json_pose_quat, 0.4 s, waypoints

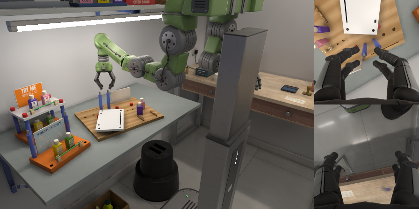R 10 -592 126, 0 0 -100, 97 -24 0, 126, tips 18 -74 147, 18 74 147, -18 74 147, -18 -74 147. L 578 182 188, -1 1 -100, 68 74 0, 33, tips 18 24 147, 18 -25 147, -18 -24 146, -18 24 146. Base. Camera -438 958 677, 57 -70 -44, -77 -64 2
{"right": {"position": [0.010, -0.592, 0.126], "rotation": [0.001, -0.787, -0.616, 0.001], "gripper": 0.126, "thumb": [0.018, -0.074, 0.147], "index": [0.018, 0.074, 0.147], "middle": [-0.018, 0.074, 0.147], "ring": [-0.018, -0.074, 0.147]}, "left": {"position": [0.578, 0.182, 0.188], "rotation": [0.007, -0.362, -0.932, -0.001], "gripper": 0.033, "thumb": [0.018, 0.024, 0.147], "index": [0.018, -0.025, 0.147], "middle": [-0.018, -0.024, 0.146], "ring": [-0.018, 0.024, 0.146]}, "base": [0.000, 0.000, 0.000]}

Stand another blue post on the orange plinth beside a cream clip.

{"right": {"rotation": [0.000, -0.787, -0.616, 0.000]}, "left": {"position": [0.594, 0.149, 0.161], "rotation": [0.003, -0.480, -0.877, 0.000], "middle": [-0.018, -0.024, 0.147], "ring": [-0.018, 0.024, 0.147]}}
